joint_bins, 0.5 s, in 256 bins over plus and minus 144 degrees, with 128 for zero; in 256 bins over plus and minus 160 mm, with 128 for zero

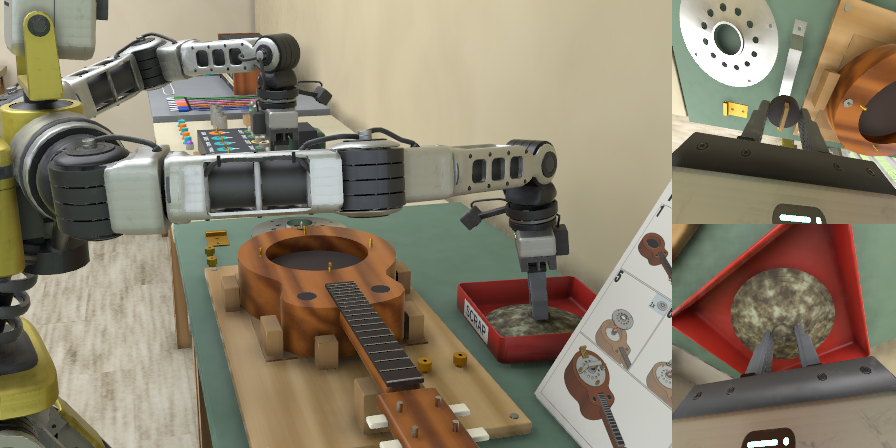R joints 93 29 -103 43 -86 79 -129, 626 -324 20, 11 -9 -99, 61 79 0, 30. L joints 103 35 -90 99 -78 96 -131, 439 125 131, 0 0 -100, -27 -96 0, 41. Torso joints 348. Base. Camera -146 -1092 485, 47 82 -31, 87 -50 0

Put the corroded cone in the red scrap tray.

128 128 128 128 128 128 128 121 128 128 128 128 128 128 128 72 128 128 128 128
